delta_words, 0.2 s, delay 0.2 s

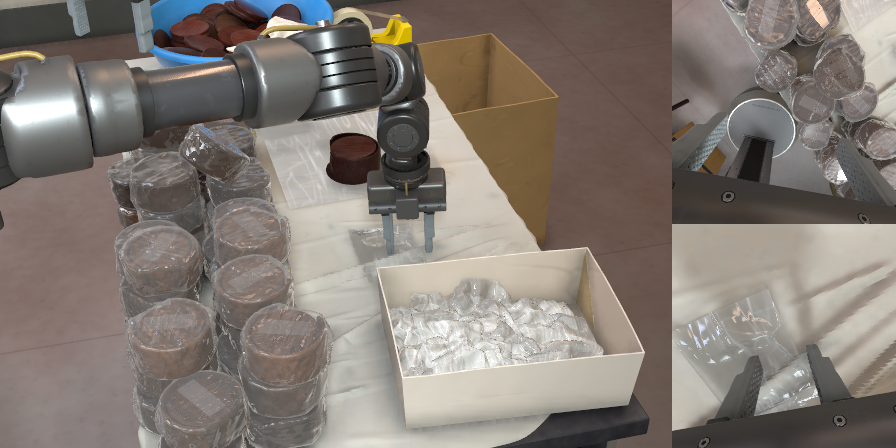R 76 862 1190, 4 100 3, 100 -4 -4, 46. L -329 538 1257, 0 100 0, 84 0 -54, 110. Camera 1617, -2 57 82, 100 4 0

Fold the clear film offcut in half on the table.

R left 4 up 15 near 2 ccw 1 close 32 L right 1
